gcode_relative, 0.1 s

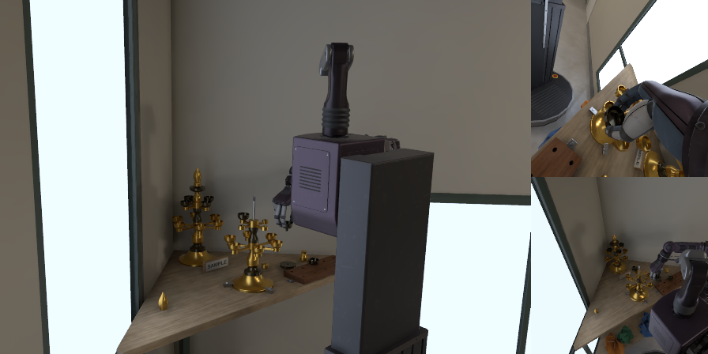R 394 -204 208, 0 -1 -100, -11 99 -1, 31, tips 13 17 104, 20 60 105, 5 60 105, -9 35 47, -18 35 43. Base. Camera -804 1033 704, 71 -68 -20, -69 -73 2

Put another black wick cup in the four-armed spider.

G91 G1 X3.2 Y18.3 Z9.0 A-0.1 B-0.1 C1.9 S15.9
M100 (thumb) 0.0 -1.6 0.5
